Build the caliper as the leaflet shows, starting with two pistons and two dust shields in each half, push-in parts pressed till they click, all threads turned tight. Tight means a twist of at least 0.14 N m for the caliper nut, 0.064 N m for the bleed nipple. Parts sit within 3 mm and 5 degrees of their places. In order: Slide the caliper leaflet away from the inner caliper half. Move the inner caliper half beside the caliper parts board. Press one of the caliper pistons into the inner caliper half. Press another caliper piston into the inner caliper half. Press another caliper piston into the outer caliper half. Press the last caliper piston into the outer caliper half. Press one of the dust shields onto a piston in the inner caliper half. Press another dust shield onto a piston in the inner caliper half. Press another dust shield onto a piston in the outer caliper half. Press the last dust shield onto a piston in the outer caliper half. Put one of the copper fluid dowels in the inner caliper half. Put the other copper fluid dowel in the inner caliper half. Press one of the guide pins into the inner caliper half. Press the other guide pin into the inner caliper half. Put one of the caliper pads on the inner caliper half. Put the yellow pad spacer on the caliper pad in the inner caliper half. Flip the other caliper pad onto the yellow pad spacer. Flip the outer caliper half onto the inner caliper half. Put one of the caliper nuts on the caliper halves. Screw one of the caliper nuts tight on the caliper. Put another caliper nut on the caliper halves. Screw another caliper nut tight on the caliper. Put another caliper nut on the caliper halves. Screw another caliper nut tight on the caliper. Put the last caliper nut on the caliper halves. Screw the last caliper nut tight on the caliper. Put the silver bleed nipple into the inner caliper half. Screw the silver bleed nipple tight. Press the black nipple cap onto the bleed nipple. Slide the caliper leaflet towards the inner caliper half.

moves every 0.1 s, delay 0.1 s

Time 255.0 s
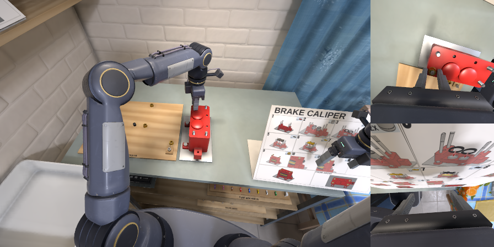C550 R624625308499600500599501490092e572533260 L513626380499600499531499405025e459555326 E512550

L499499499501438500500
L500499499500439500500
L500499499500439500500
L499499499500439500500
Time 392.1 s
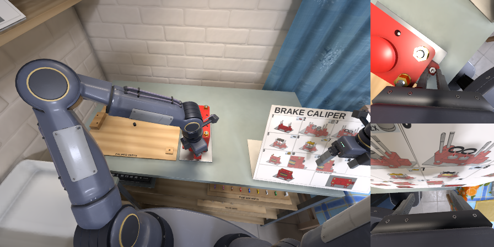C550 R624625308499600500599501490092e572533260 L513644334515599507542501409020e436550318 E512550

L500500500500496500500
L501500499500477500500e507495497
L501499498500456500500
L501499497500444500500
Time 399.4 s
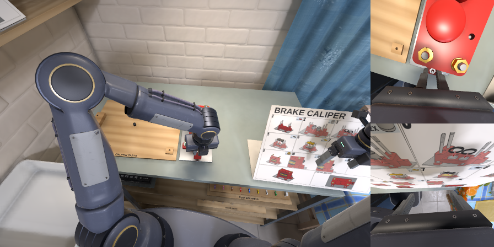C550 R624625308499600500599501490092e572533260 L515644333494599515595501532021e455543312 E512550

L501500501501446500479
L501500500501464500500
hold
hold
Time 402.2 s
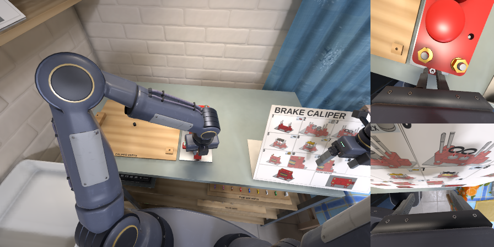C550 R624625308499600500599501490092e572533260 L515644333494599515595501531021e455543312 E512550

L501500500500445500479e519501502
L501500500500464500500
L500499500501485500500
hold
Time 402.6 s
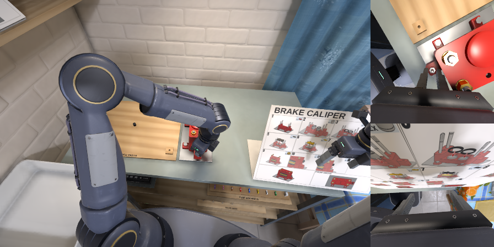C550 R624625308499600500599501490092e572533261 L516644334486599509559501581020e461543312 E512550

hold
hold
L498499500500504499500
L498499499500524499500
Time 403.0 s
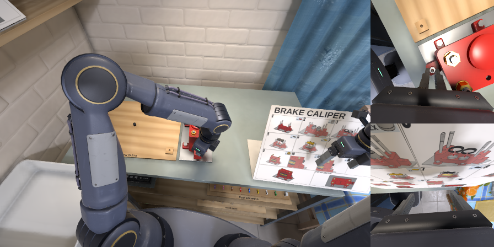C550 R624625308499600500599501490092e572533261 L516644334486599509559501581013e460543312 E512550

L497499499500545500500
L496499499500558500500e478501502
L496499499500559500500e475503503
L496499500500560500500e473504503
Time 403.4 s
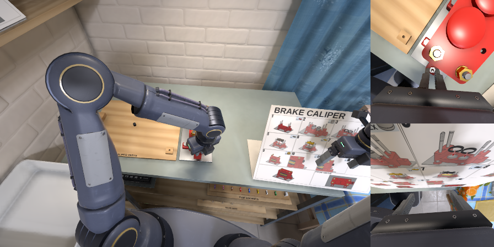C550 R624625308499600500599501490092e572533261 L515644333496599516598500522013e453543312 E512550

L496499501500559500500e474505503
L496499501500559500500e473507505
L497499502500560500500e473510508
L497499502500561500500
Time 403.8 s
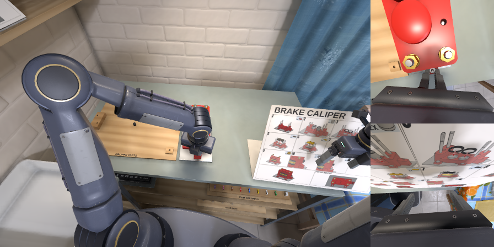C550 R624625308499600500599501490092e572533261 L514644333509599513582500443013e442546314 E512550

L498499503501556499500
L499499502501537499500
hold
L499499500501505500500
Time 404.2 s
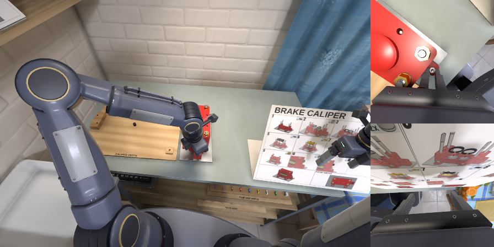C550 R624625308499600500599501490092e572533260 L513644334515599507543500410013e436549317 E512550

hold
hold
L499499500501502500510
L499499500501502500506
hold
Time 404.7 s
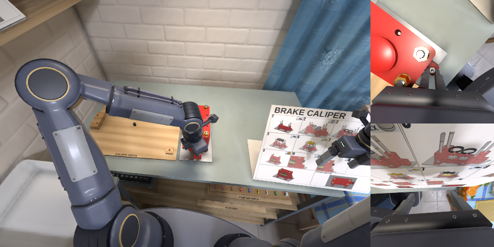C550 R624625308499600500599501490092e572533260 L513644334515599507543500410018e436549317 E512550

hold
L500499500500501500500
hold
hold
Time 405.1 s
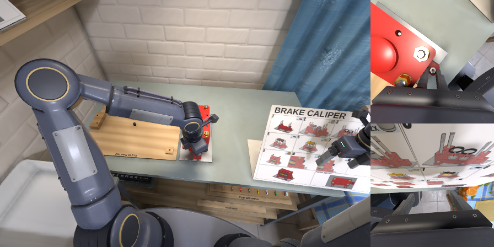C550 R624625308499600500599501490092e572533260 L513644334515599507541500409018e436549317 E512550

hold
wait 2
L499487499500500500510
L499473499
L499458499500500501500e491491484
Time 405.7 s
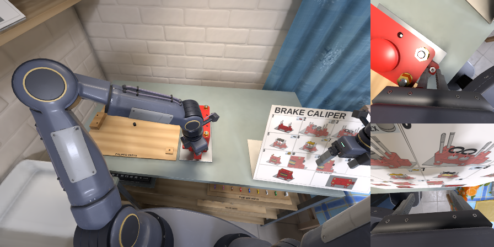C550 R624625308499600500599501490092e572533260 L513639334515599507541500409018e435548315 E512550

L498449500499500501500e491490482
L491447504499500502500e489489479
L482453511500500502500e488490479
L468476518499500502500
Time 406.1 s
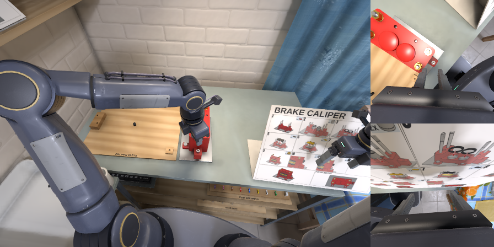C550 R624625308499600500599501490092e572533261 L509617337513599506541500409028e430544307 E512550

L457500525499500502500
L451516528499499503500
L452519528499499503500
L451520528499500503500
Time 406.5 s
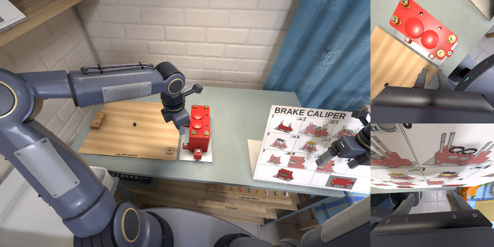C550 R624625308499600500599501490092e572533261 L492622347509599505542500409028e423544303 E512550

L452520528499500502500
L452520528499500503500e484512505
L452520528499500503500
L453519527499500503500
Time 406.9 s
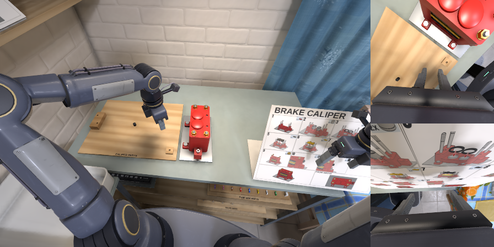C550 R624625308499600500599501490092e572533260 L471632361506600502542500409028e417548304 E512550

L453519527
L452519528499499503500
L453519527
L454519527499500503500e487520514
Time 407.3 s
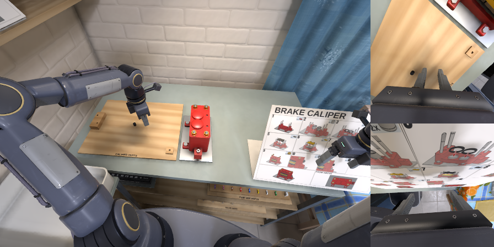C550 R624625308499600500599501490092e572533260 L454639372503600501542500409028e413554309 E512550

L458518524e488521514
L468518518500500502500e491518512
L481517511
L493511504
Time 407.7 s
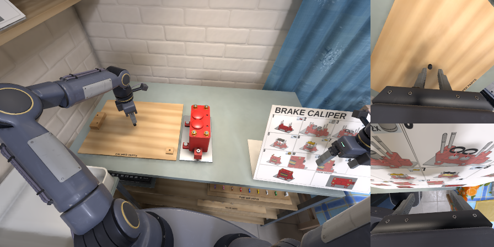C550 R624625308499600500599501490092e572533260 L440647381501600500542500409028e409561313 E512550

hold
hold
hold
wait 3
L501499499
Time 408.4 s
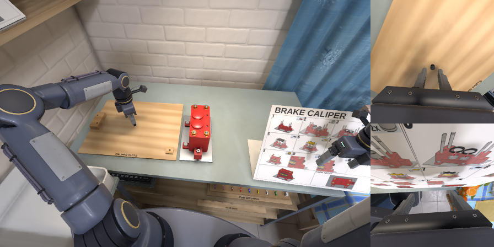C550 R624625308499600500599501490092e572533260 L440648381500600500542500409028e409562314 E512550

hold
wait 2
L500507499
L500514499
L501518499
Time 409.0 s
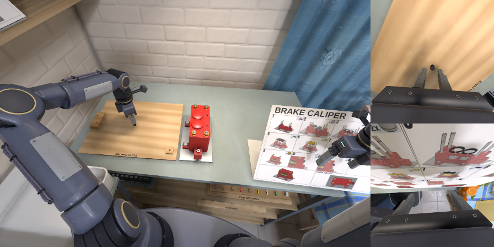C550 R624625308499600500599501490092e572533260 L440651381500600500542500409028e408563315 E512550

L501515499
L500510498
hold
hold
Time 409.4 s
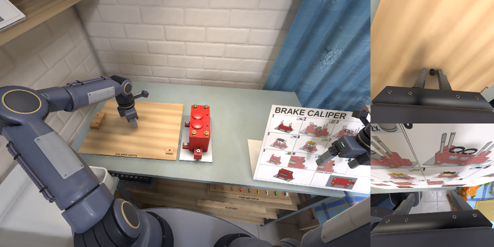C550 R624625308499600500599501490092e572533260 L440655380500600500542500409028e408565316 E512550

L500499500500500500472
hold
hold
hold
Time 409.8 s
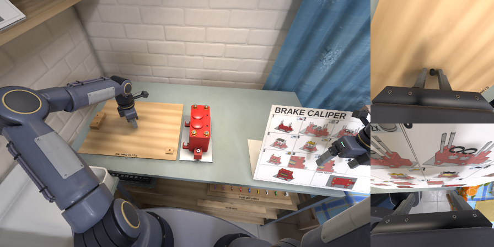C550 R624625308499600500599501490092e572533260 L440655381500600500542500409028e408565316 E512550

hold
hold
hold
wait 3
L509492494500498500500
